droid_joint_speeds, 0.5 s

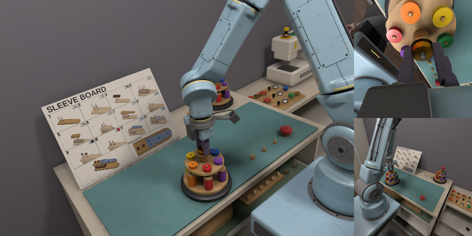R joints 5 26 47 131 -44 42 -23, 361 196 151, -1 -1 -100, 98 -18 -1, 27. Torso joints 505. Camera -135 595 645, 72 -47 -51, -60 -79 -12

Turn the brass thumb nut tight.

[-0.32, -0.06, -0.39, -0.07, 0.33, -0.07, 1.53, 1.00, 0.000]
